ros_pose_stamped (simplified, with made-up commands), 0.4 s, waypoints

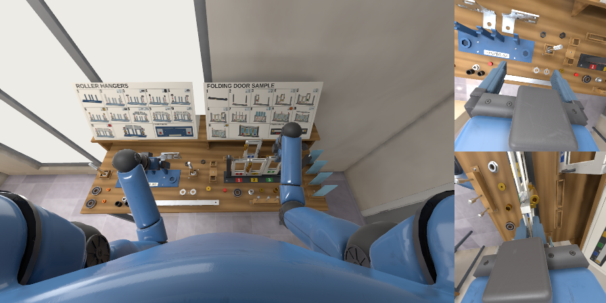R 518 -261 216, 0 0 -100, 100 1 0, 14. L 438 320 294, 39 0 -92, 0 -100 0, 94. Base. Head 0 58. Camera 100 0 956, 53 0 -85, 0 -100 0
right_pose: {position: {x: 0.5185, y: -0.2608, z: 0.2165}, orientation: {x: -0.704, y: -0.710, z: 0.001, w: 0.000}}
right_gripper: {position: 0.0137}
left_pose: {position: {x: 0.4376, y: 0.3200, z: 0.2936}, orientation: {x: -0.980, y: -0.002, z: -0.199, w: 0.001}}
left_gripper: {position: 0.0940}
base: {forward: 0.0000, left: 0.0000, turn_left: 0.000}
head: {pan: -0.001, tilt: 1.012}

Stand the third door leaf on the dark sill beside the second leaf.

right_pose: {position: {x: 0.5177, y: -0.2596, z: 0.2126}, orientation: {x: -0.704, y: -0.710, z: 0.001, w: 0.000}}
right_gripper: {position: 0.0000}
left_pose: {position: {x: 0.4374, y: 0.3203, z: 0.2936}, orientation: {x: -0.980, y: -0.002, z: -0.199, w: 0.001}}
